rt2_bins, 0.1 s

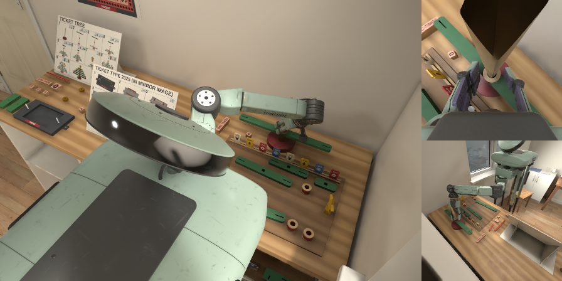R 814 -71 98, 42 40 -82, 70 -71 1, 50. Base. Camera -133 -242 986, 60 33 -73, 48 -88 0

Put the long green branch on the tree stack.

0 122 123 137 128 128 128 149 128 128 128
